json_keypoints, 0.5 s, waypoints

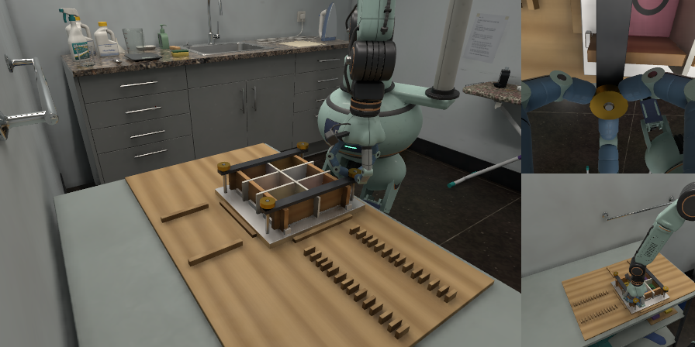R 343 191 85, 0 0 -100, -67 -74 0, 23, tips 0 -20 131, 19 7 132, -16 9 132. Base. Camera 975 500 446, -64 -61 -46, -69 73 -1
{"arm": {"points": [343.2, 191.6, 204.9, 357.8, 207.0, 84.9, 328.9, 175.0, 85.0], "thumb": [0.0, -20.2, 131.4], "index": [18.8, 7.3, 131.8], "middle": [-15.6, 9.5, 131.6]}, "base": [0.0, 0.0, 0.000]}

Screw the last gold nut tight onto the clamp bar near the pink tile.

{"arm": {"points": [343.5, 190.9, 205.3, 349.5, 218.1, 85.2, 338.5, 162.7, 85.4], "thumb": [0.0, -27.8, 131.7], "index": [23.7, 12.1, 132.3], "middle": [-22.9, 13.6, 132.2]}, "base": [0.1, 0.0, 0.000]}
